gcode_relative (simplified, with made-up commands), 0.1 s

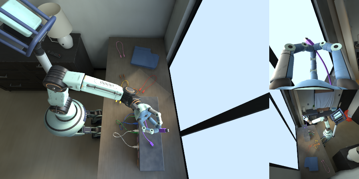R 515 -349 645, 38 -87 32, -45 -48 -75, 1, tips 0 -8 131, 9 1 135, -9 2 135. Base. Camera 369 -411 1208, 13 43 -89, 98 -20 5

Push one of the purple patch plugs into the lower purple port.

G91 G1 X-9.3 Y12.9 Z-18.2 A-0.6 B0.1 C-2.3 S0.0
